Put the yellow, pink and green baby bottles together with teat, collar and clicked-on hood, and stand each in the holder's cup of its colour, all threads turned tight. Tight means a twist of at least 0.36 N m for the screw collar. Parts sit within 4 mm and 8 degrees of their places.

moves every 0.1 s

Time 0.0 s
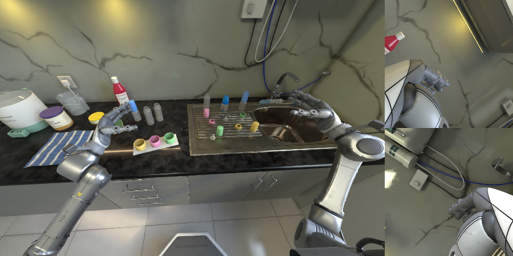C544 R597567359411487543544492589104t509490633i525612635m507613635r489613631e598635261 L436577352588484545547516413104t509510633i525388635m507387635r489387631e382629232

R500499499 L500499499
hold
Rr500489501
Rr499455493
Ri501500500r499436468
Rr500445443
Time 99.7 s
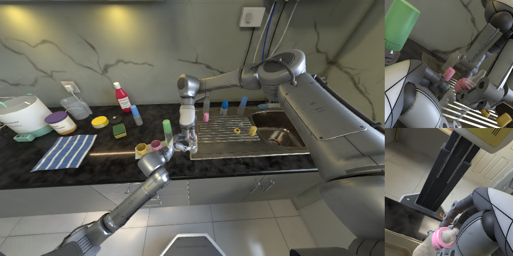C545 R498612357508600499481501402028t515527634i529572635m506570634r489546560e558534339 L498625356593531520521500402033t515473633i525426636m507423635r489423632e406639256

R501499498502527501500t504542482m500482492 Lt498461485
R501499498502518501500t504542482i493478492 Lt498461485
R501499499500497500500t504542482m501484493 L500499499500500500500t499459483i497525491m499513495
Rt504542482 Lt499459483m499513496r500509498
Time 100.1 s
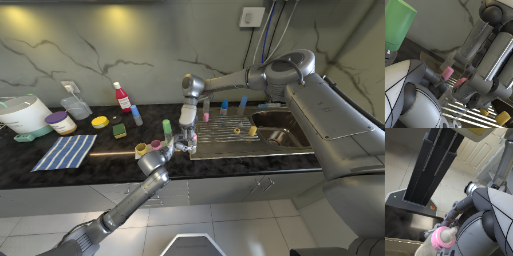C545 R497612356508600498472501404028t515527634i527573635m506569634r489546560e563534339 L499625356593532518519501402030t515473633i525428635m507425634r489423631e404639257

Rt504542482 Lt499459483
Rt504542482 Lt499459483
Rt504542482i495476491 Lt499459483
R503499499501502500500t504542482 Lt499459483
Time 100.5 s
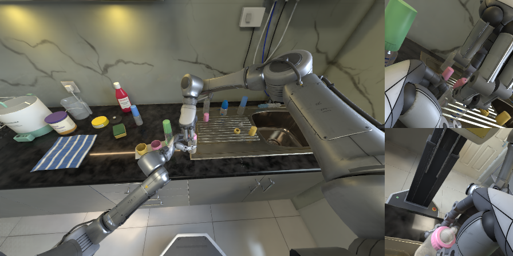C545 R497612356508600498472500404028t515527634i527573635m506569634r489546560e562534339 L499625356593532519520501402030t515473633i525428636m506425635r489423631e405639257

R502499500501509500500t504542482 Lt499459483
R502500501501517500500t504542482m500484494 Lt499459483
R502499501500522500500t504542482 Lt499459484
R503499501500522500500t504542482 Lt498460484
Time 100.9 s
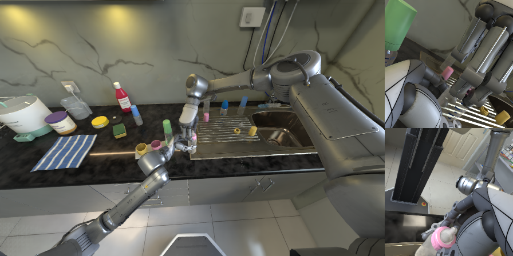C545 R497612357508600495451500413028t515527634i527573635m506570635r489546560e567534338 L499625356593532518519501402029t515472633i525428636m506425635r489422632e404638257

R503499500501515500500t504542482 Lt498460484
Rt504541482 Lt498462484r500510497
Rt504541482 Lt497463485r500511497
Rt503541482 Lt497463485
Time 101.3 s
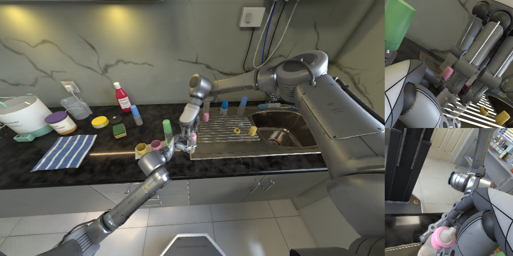C545 R497612357507600495443499418028t515527634i527573635m506570634r489546560e571534338 L499625356593532519519501402025t515469633i525430635m506426635r489423631e405639257

Rt503541482m500484494 L500499499500500500500t497463485r500510498
Rt503541482 Lt497463485
Rt503541483 Lt497464485
Rt503541483 Lt497464485
Rt503541483 Lt499468488i498519493m500510496r500509498
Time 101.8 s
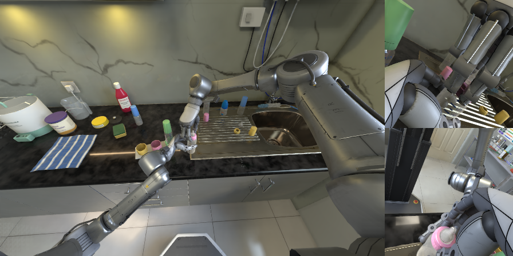C545 R497612357507600495443499418028t515527634i527573635m506570634r489546560e571534338 L500625356593532518518502402025t515469633i525430635m506426634r489423632e405639257

Rt503541483 L497499499t498485496i499509498m500505499r500504499
R502500500t503541483 L495499499499498500500t500501500i499500500m500500501r500499500
Rt503541483i496475491 Li500499500m500499500
Rt503541483 L497499498499498500500
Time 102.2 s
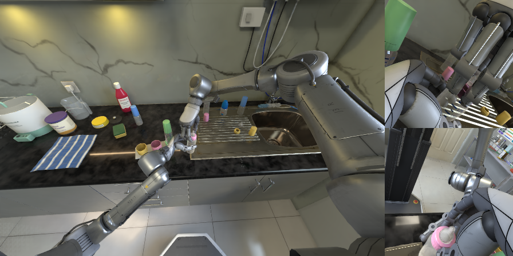C545 R497612357507600495443499418028t515528634i527573635m506570634r489546560e571534338 L499625357593532519520501402031t515472633i525427636m507424636r489420632e405639257

Rt503541483 L497499498t500499499i500500499m500500499r500500499
Rt503540482i494474490 L496498498499498501500t500500499i499500499m500499499r500499500
Rt502540482 L495498498499498502500t499504500i499495499m499495499r500496500
Rt502540482 L494498497499498503500t498509500i499489499m499491499r499493500
